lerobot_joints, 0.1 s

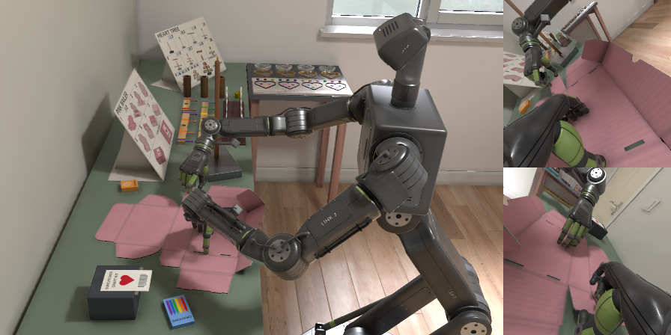R joints 54 27 -46 53 96 -68 -72, 591 -156 817, 5 20 -98, 24 95 21, 29, tips 15 16 107, 16 78 107, 6 43 74, -10 40 66, -21 39 60. L joints 49 23 -54 75 80 -69 -52, 509 53 796, 0 -2 -100, -8 100 -2, 79, tips 16 2 124, 21 -91 125, 4 -94 124, -12 -90 122, -28 -92 108. Torso joints 409. Base. Camera 263 1307 1755, 9 -87 -49, -99 -12 4
{"right_j1.pos": 53.8, "right_j2.pos": 27.1, "right_j3.pos": -46.2, "right_j4.pos": 52.6, "right_j5.pos": 96.2, "right_j6.pos": -68.2, "right_j7.pos": -72.3, "right_grip.pos": 31, "right_thumb_x.pos": 15.0, "right_thumb_y.pos": 16.1, "right_thumb_z.pos": 106.9, "right_index_x.pos": 16.0, "right_index_y.pos": 77.8, "right_index_z.pos": 107.2, "right_middle_x.pos": 6.4, "right_middle_y.pos": 43.4, "right_middle_z.pos": 74.1, "right_ring_x.pos": -9.8, "right_ring_y.pos": 40.3, "right_ring_z.pos": 65.7, "right_little_x.pos": -21.5, "right_little_y.pos": 38.7, "right_little_z.pos": 59.7, "left_j1.pos": 49.4, "left_j2.pos": 23.4, "left_j3.pos": -54.3, "left_j4.pos": 74.5, "left_j5.pos": 79.5, "left_j6.pos": -68.5, "left_j7.pos": -52.2, "left_grip.pos": 83, "left_thumb_x.pos": 15.9, "left_thumb_y.pos": 1.8, "left_thumb_z.pos": 123.8, "left_index_x.pos": 21.0, "left_index_y.pos": -91.1, "left_index_z.pos": 125.4, "left_middle_x.pos": 4.2, "left_middle_y.pos": -93.8, "left_middle_z.pos": 124.4, "left_ring_x.pos": -12.4, "left_ring_y.pos": -90.5, "left_ring_z.pos": 121.6, "left_little_x.pos": -27.8, "left_little_y.pos": -92.0, "left_little_z.pos": 108.3, "t1.pos": 409.3, "forward.pos": 0.0, "left.pos": 0.0, "turn_left.pos": 0.0}

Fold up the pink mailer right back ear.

{"right_j1.pos": 52.9, "right_j2.pos": 27.5, "right_j3.pos": -45.3, "right_j4.pos": 55.3, "right_j5.pos": 101.3, "right_j6.pos": -66.4, "right_j7.pos": -72.6, "right_grip.pos": 28, "right_thumb_x.pos": 15.9, "right_thumb_y.pos": 18.3, "right_thumb_z.pos": 106.0, "right_index_x.pos": 16.0, "right_index_y.pos": 77.8, "right_index_z.pos": 107.2, "right_middle_x.pos": 6.4, "right_middle_y.pos": 43.4, "right_middle_z.pos": 74.0, "right_ring_x.pos": -9.9, "right_ring_y.pos": 40.3, "right_ring_z.pos": 65.5, "right_little_x.pos": -21.1, "right_little_y.pos": 39.2, "right_little_z.pos": 59.3, "left_j1.pos": 49.3, "left_j2.pos": 23.1, "left_j3.pos": -55.0, "left_j4.pos": 73.5, "left_j5.pos": 79.2, "left_j6.pos": -68.7, "left_j7.pos": -52.8, "left_grip.pos": 83, "left_thumb_x.pos": 14.9, "left_thumb_y.pos": -0.4, "left_thumb_z.pos": 124.1, "left_index_x.pos": 21.1, "left_index_y.pos": -92.8, "left_index_z.pos": 125.0, "left_middle_x.pos": 3.8, "left_middle_y.pos": -97.0, "left_middle_z.pos": 125.0, "left_ring_x.pos": -12.4, "left_ring_y.pos": -90.3, "left_ring_z.pos": 121.6, "left_little_x.pos": -27.8, "left_little_y.pos": -92.3, "left_little_z.pos": 108.3, "t1.pos": 409.0, "forward.pos": 0.0, "left.pos": 0.0, "turn_left.pos": 0.0}
